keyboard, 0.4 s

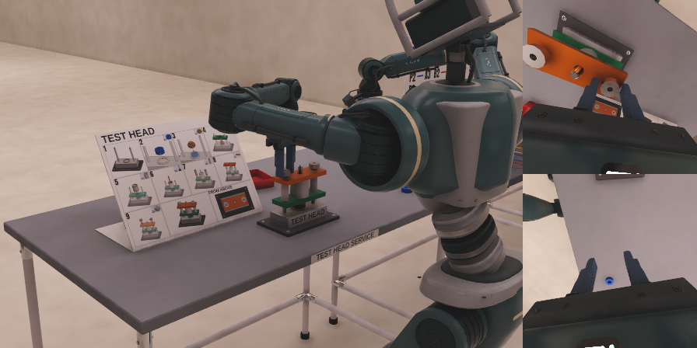R 301 441 1717, 0 100 0, -79 0 61, 46. L 63 471 1546, 0 100 0, -58 0 -82, 37. Base. Camera 628, 0 30 95, 100 0 0

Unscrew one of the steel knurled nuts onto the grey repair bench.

L> e27 x37
